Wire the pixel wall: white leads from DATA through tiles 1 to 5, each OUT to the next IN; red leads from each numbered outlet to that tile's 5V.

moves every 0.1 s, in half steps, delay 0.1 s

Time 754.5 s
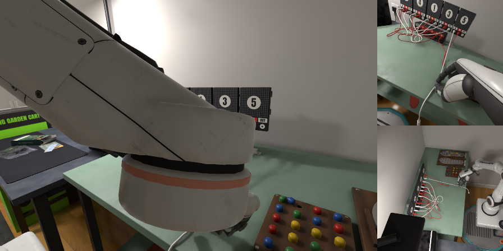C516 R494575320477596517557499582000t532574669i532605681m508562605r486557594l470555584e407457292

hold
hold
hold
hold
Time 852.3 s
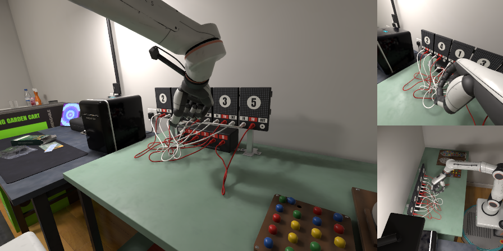C516 R483543397457589514531500595000t525558655i527576657m509564589r486561579l469560572e420458301

hold
R500488500500498500500
R504474501500496500500
R507456500498494499500
R509446501498494499500
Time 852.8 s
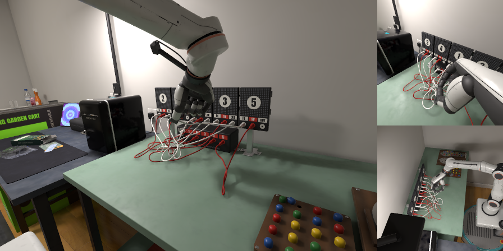C516 R484539397457589513529500596000t525558655i527576657m509564589r486561579l469560572e420459301

R510440500500492500500t500508496i501493496
R510440500500492500500t500509495i501491495
R512440501500492500500t501511494i502490494
R510442503500492500500t501512493i502488493
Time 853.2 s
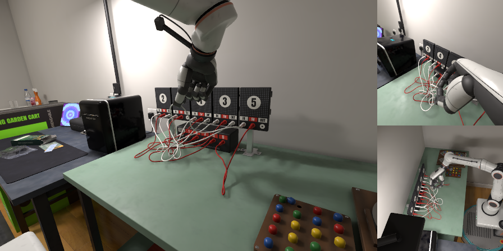C516 R487526397457590511524500597000t525558655i526576657m509564589r486561579l469560572e422459302

R511446498498492499500t501511494i502490494
R512450494498492499500t501512493i502488493
R512460487500492500500t501511494i502490494
R513466482500494500500t501512494i502489494
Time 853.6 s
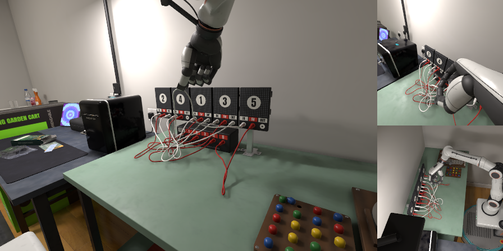C516 R490515396458590508519500598000t525558655i526576657m509564589r486561579l469560572e425460304

R514470480500494500500t501514493i502487493
R514470480500494500500t501513493i502488493
R514470480500494500500i503487493
R513472482500494500500
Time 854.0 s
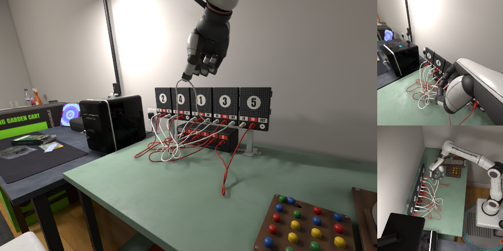C516 R494507392458591506514500599000t525558655i526576657m509564589r486561579l469560572e428461305

R510478485498494499500t502514492
R507484487t500515491i501485491
R500492493500498500500t500511494i500489494
Rt498507496i497493496
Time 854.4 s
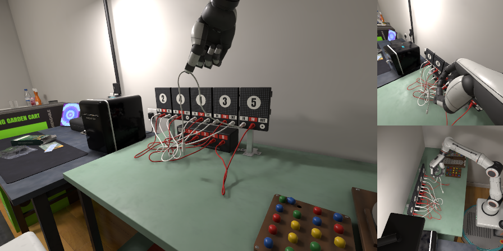C516 R497502388458591505511500599000t529557655i532575657m509564589r486561579l469560572e431461305

hold
hold
hold
hold
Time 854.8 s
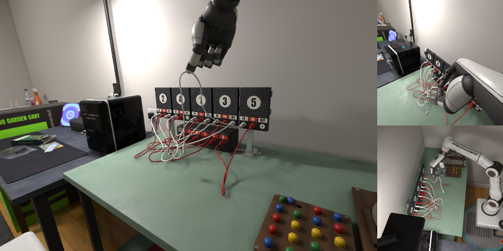C516 R497502388458591505511500599000t525557655i526576657m509564589r486561579l469560572e431461305

hold
hold
hold
hold
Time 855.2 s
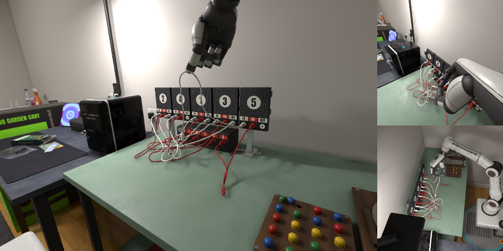C516 R497502388458591505511500599000t525557655i526576657m509564589r486561579l469560572e431462305

R490508493500498500500
R484514484500496500500
R480522473500496500500
R474528464500494500500
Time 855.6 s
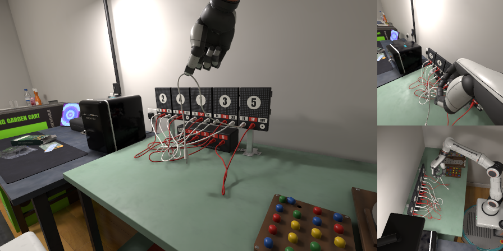C516 R495504386458591504509500600000t525557655i526576657m509564589r486561579l469560572e430461305

R471530462500492500500
R472530463498492499500
R474530467498494499500t501509495i502492495
R478530469499494502500t501511495i502491495
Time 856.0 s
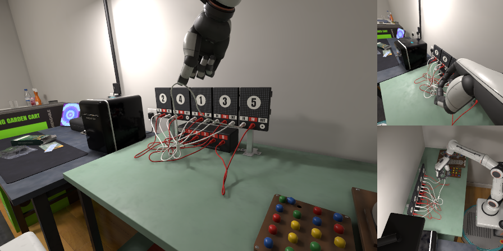C516 R490510378458591502504500600000t525557655i526576657m509564589r486561579l469560572e424459301

R484528474t500508496i501493496
R490528480
R490528483
R492528484
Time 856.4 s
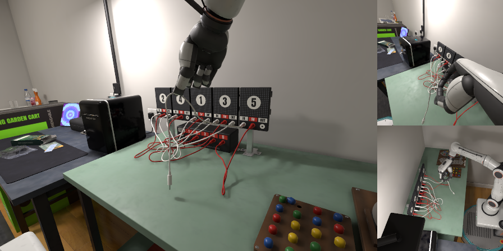C516 R487516372457591501502500600000t525557655i526576657m509564589r486561579l469560572e421458299

R492528484
R492528484498500499500
R493530485
R496532485
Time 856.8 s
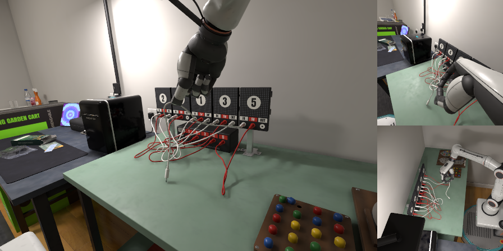C516 R486522369458591501502500600000t525557655i526576657m509564589r486561579l469560572e419458297

R500538486500504500500
R505544486500506500500
R506548485500506500500
R508550486498506499500
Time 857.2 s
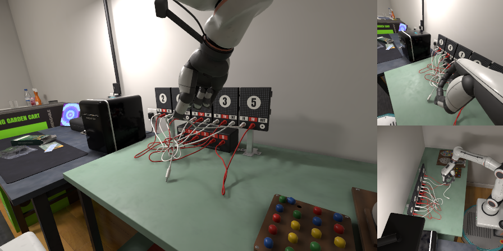C516 R486531365457590502505500600000t525557655i526576657m509564589r486561579l469560572e419458297

R508548486500506497500
R508548486500504497500
R508550486500504497500t501510495i502491495
R511550488500506500500t500508496i501493496
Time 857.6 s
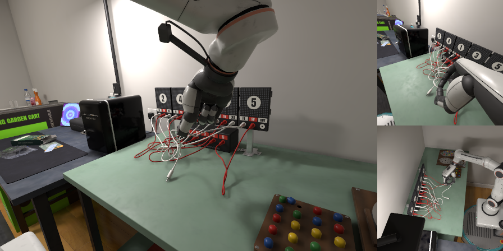C516 R489541362458591503508500600000t525557655i526576657m509564589r486561579l469560572e420458297

R515552489500506500500t501509495i502492495
R521556491498506499500t500508496i501493496
R523558492500506497500
R525558493500508497500t501510495i502491495
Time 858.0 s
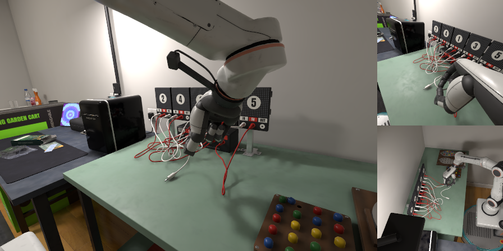C516 R492551360457590505512500599000t525557655i526576657m509564589r486561579l469560572e425459298

R525558493500508497500t501511494i502490494
R523558495500506497500t501513493i502488493
R520556497498504499500t501514492i502487492
R515554496498504499500t502516491i503486491
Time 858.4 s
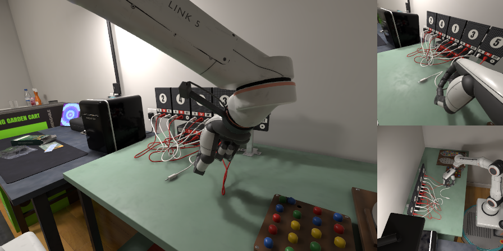C516 R498563359458591507517500599000t525558655i526576657m509564589r486561579l469560572e432461299

R508548499
R502544501501502498500i503486492
R499538504t501513493i502487493
R498526503t501511494i502489494
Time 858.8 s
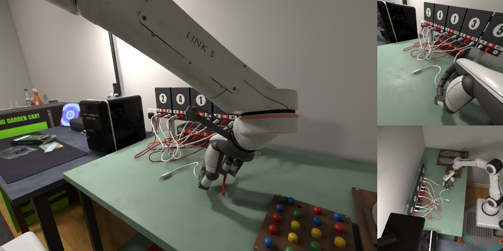C516 R501575359458590508519500598000t525558655i527576657m509564589r486561579l469560572e438463300

R499514502t500508496i501493496
Rt500507496
R497500500
hold
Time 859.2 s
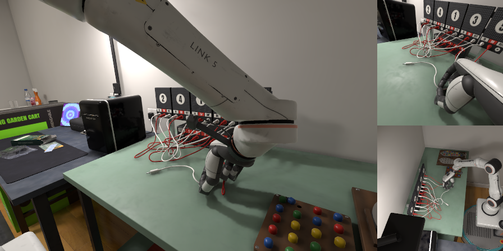C516 R501578359458590508519500598000t525558655i526576657m509564589r486561579l469560572e440464301

hold
hold
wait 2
Rt500505497i501496497m500500503r500499502l501499502
Rt500498499i500502499m500496506r500499505l502497506
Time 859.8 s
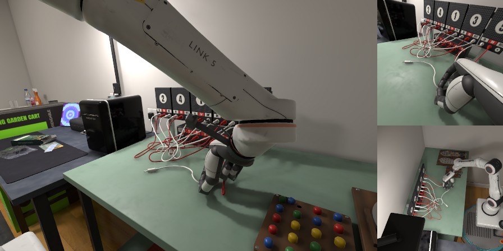C516 R501578359458591508519500598000t525558655i526576657m509564589r486561579l469560572e440464301

Rt499492500i499507500m500498513r500499508l501498507
Rt500491500i499508500m500499513r500497511l501497509
Rt500493500
Ri500502500m500500503
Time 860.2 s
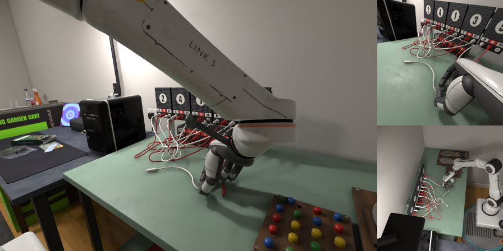C516 R501577359458591508519500598000t524551655i526583657m509561601r486559588l470557580e440464301

Rm500501502r500500502l500500502
hold
Rr500500501
hold
hold
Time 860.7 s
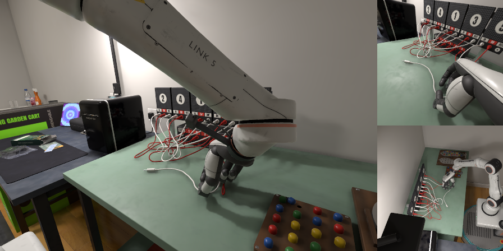C516 R501577359458591508519500598004t525548654i526585657m509562605r486557593l470555584e440464301

R492488504500496500500
R487474508500492500500
R478462516500490503500
R468460524501488506500
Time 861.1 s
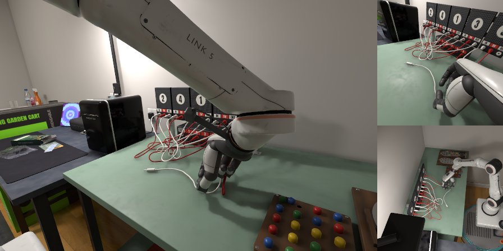C516 R499574360458591506516500599004t525548654i526585657m509562605r486557594l470555585e439463301

R453474535501490506500
R439494545501492506500
R429508550500494507500
R428512552501496508500
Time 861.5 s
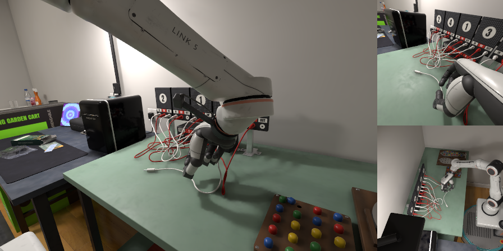C516 R488569368454589503508500600004t525548654i526585657m509562605r486557594l470555585e434462302

R427512551503496507500
R426512552501496506500
R426512552501496506500
R429512550504496505500
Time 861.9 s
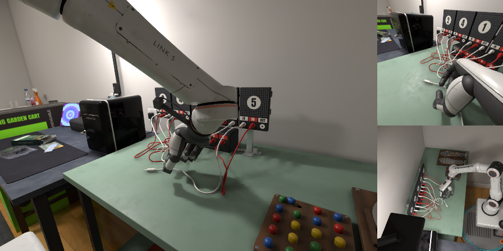C516 R472571379450587501505501600004t525548654i526585657m509562605r486557594l470555585e430461304

R444510541502498504500
R459508530502498504500
R477504515
R489504505
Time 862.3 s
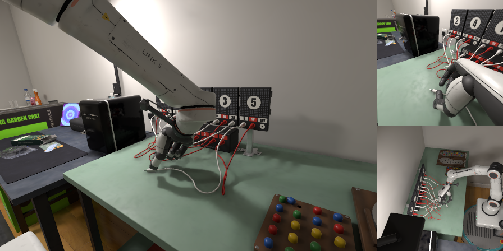C516 R462573387448585501502500600004t525548654i526585657m509562605r486557594l470555585e428461306

hold
hold
R496508502
R493518503500502500500
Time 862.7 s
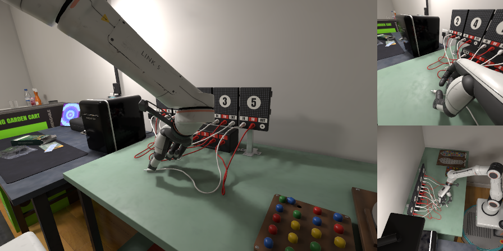C516 R461573387447585501502500600004t525548654i526585657m509562605r486557594l470555585e428461307

R489526502
R488530503
R490528503499500502500
R494524501
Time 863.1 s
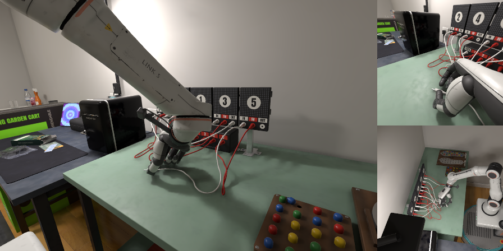C516 R459578388447585502503500600004t525548654i526585657m509562605r486557594l470555585e429461308

R496518499
R496512499501502498500
hold
hold
